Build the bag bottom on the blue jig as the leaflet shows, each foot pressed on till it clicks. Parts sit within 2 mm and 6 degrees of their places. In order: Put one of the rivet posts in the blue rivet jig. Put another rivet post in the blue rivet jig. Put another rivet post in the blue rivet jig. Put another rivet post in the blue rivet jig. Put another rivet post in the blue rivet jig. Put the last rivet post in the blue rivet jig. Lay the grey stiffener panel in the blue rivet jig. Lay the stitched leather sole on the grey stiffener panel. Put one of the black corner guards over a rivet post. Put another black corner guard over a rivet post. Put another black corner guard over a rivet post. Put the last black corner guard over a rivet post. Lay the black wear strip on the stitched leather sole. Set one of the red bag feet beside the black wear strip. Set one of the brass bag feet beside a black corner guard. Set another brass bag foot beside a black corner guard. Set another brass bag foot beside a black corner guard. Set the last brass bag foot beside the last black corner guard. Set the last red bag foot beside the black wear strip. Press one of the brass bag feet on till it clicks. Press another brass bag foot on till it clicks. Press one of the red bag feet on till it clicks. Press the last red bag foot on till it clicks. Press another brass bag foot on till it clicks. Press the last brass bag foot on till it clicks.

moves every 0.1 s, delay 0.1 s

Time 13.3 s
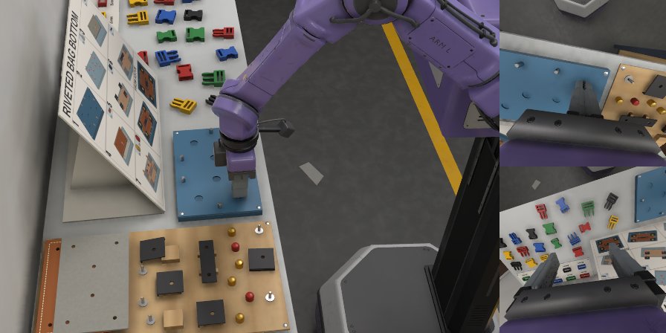C545 R465690576500600500505500400094e546616589 L498745475500600500512500401014e545623460

hold
hold
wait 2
L501492499
L501485497
L505480489e512485486
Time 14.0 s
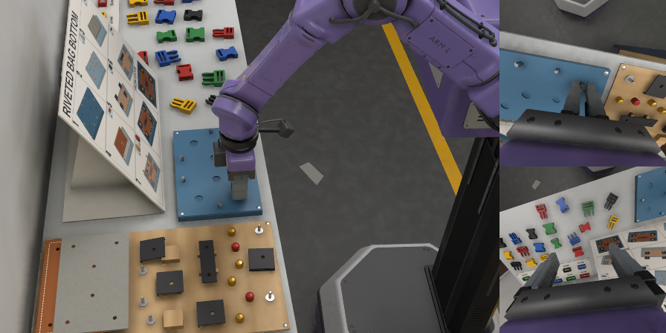C545 R465690576500600500505500400094e546616589 L498745475500600500512500401015e546623460

L510481479
L513486474
L512493473500500500505
L512498473
L513501472
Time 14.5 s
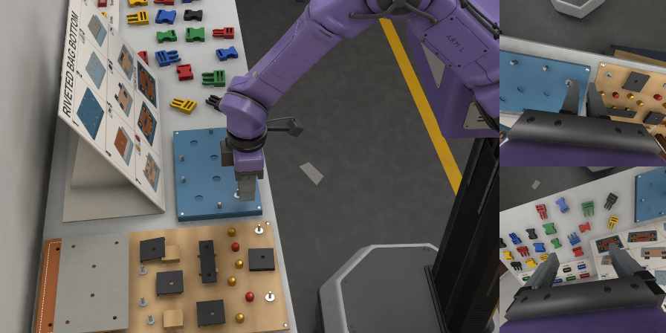C545 R465690576500600500505500400094e546617589 L502738467500600500512500401020e551616453

L513505472
L511508475
L507510483
L504509491
L502506498
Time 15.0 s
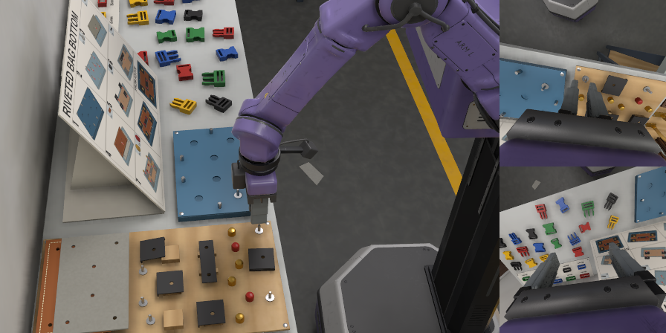C545 R465690576500600500505500400094e546617589 L507740456500600500512500401020e553615447

hold
hold
L500500500
hold
L500502500
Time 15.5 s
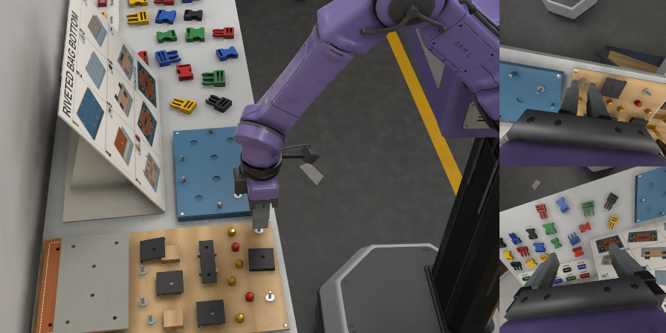C545 R465690576500600500505500400094e546617589 L508742455500600500512500401020e552616447

L500509500
L500517500
L500517500
L500512500
L499505500
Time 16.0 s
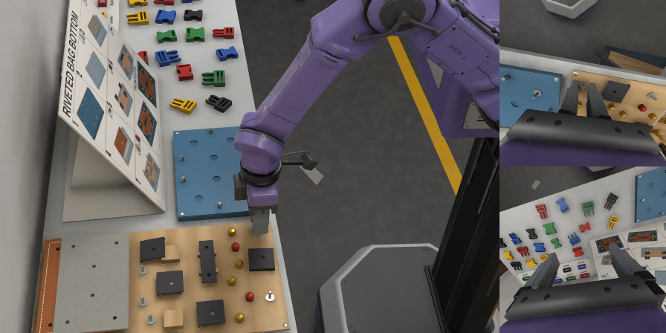C545 R465690576500600500505500400094e546617589 L508747455500600500512500401020e549620447

L500502500
hold
L500500500500500500480
hold
hold
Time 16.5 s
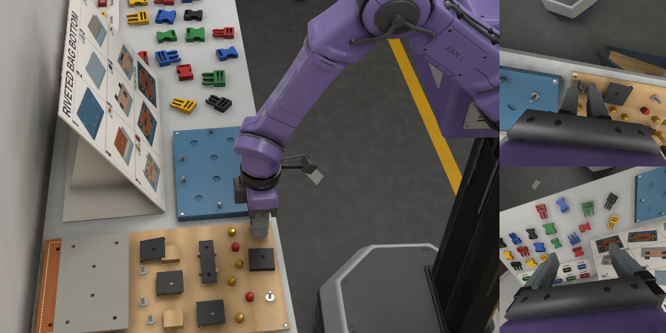C545 R465690576500600500505500400094e546617589 L507748455500600500512500401004e548620448

hold
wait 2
Le500501492
Le501502482
Le501505472
Le502508467
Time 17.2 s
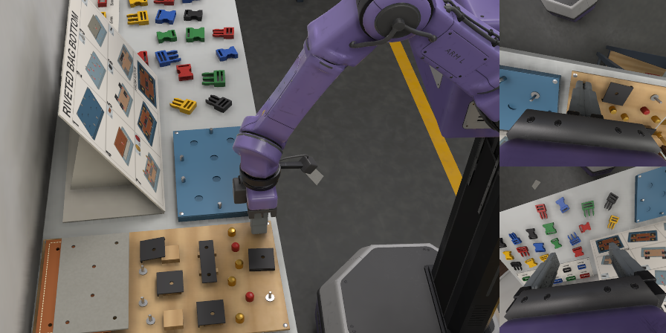C545 R465690576500600500505500400094e546616589 L507748455500600500512500401004e548620445

Le502510464
L501500500e503513462
Le504516460
Le505520460
L500493500e508513469
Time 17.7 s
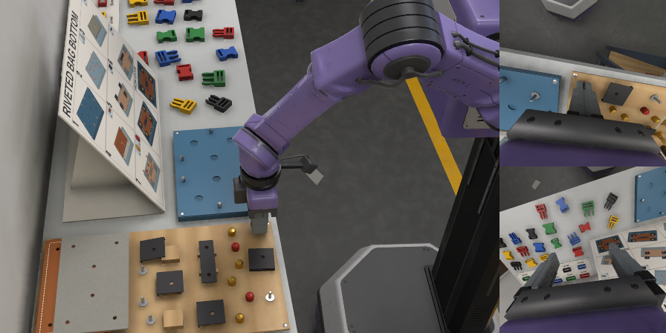C545 R465690576500600500505500400094e546616589 L508748455500600500512500401004e550625429

L499484501e510501482
L496475514500500501500e508490500
L493471531500500502500e502485515
L489476548500500503500e493487530
L487486557499500504500e486492539
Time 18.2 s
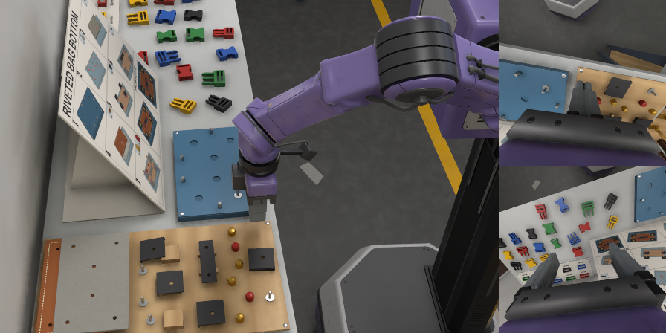C545 R465690576500600500505500400094e546617589 L506741459499600500513500401004e553626423

L486495561500500504500
L485499562500501505500
L485500562500500505500
L485500562500500505500
L487501560500500504500e489510545
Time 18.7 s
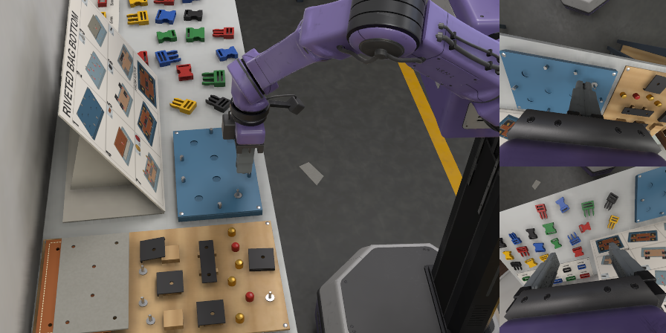C545 R465691576500600500505500400094e546616589 L499737486492600498512499401004e546624443

L487501557500500504500e491513540
L488504549500500504500
L490506539501500504500
L494507526
L497508514
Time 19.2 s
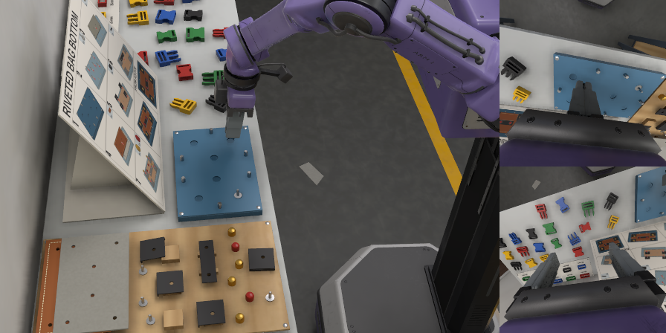C545 R465691576500600500505500400094e546617589 L493738511486599498513500401004e541630464

L498506505
hold
hold
L500500500
hold
